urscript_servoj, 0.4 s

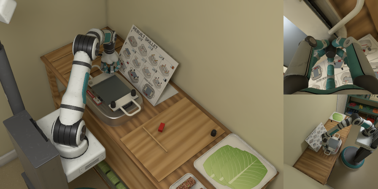R joints -39 48 79 0 53 44, 555 401 119, 0 0 -100, 100 -10 0, 23, tips 0 -20 146, 18 -7 146, 11 16 146, -12 16 146, -19 -6 145. Torso joints 774. Base. Camera -269 -794 1556, 44 49 -75, 77 -64 4
servoj([-0.6790, 0.8453, 1.3759, 0.0019, 0.9199, 0.7737])
rq_move(217)
set_thumb([0.000, -0.020, 0.146])
set_index([0.018, -0.007, 0.146])
set_middle([0.011, 0.016, 0.146])
set_ring([-0.012, 0.016, 0.146])
set_little([-0.019, -0.006, 0.145])
set_torso([0.774])
set_base([0.000, 0.000, 0.0000])

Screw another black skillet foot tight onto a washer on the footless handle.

servoj([-0.6796, 0.8484, 1.3712, -0.0031, 0.9226, 1.6138])
rq_move(241)
set_thumb([0.000, -0.003, 0.137])
set_index([-0.005, 0.002, 0.130])
set_middle([-0.003, -0.004, 0.131])
set_ring([0.003, -0.003, 0.131])
set_little([0.003, 0.000, 0.131])
